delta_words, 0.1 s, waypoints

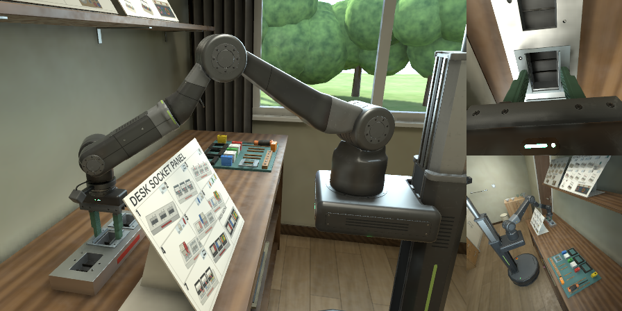R -328 481 797, 0 100 0, -98 0 21, 50. Base. Camera 541, 0 32 95, 100 0 0

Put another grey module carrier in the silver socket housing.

R down 6 ccw 1 close 10 B500500500
